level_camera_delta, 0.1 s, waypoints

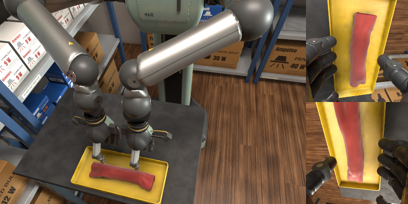R -212 654 314, -1 98 -19, 24 18 95, 59, tips 0 -39 145, 23 38 147, 0 37 147, -23 37 147. L -95 651 286, -8 98 -18, -24 -19 -95, 58, tips 0 39 145, 23 -36 147, 0 -37 146, -23 -37 147. Base. Camera 796, -7 79 61, 100 8 0

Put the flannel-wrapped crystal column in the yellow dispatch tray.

done
